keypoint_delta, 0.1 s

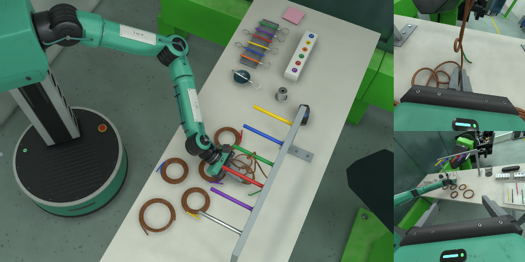R -569 1163 460, 90 44 8, 0 20 -98, 110. L 134 1572 610, 73 55 -40, -48 0 -88, 6. Camera 2454, -1 89 46, 100 1 0

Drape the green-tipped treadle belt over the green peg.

R500500500500500500500500500 L499511496502501506496501495
